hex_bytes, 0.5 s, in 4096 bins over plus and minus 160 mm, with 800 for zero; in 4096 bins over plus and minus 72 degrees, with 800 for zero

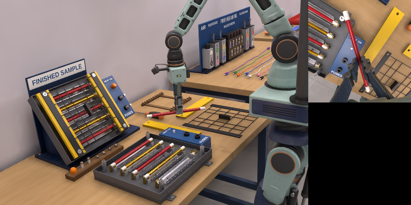R 52 576 1419, 1 100 0, -15 0 99, 11. Base. Camera 714, -3 36 93, 100 8 0

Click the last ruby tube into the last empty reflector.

99227B89C7FA7FF5E5FFF800800800
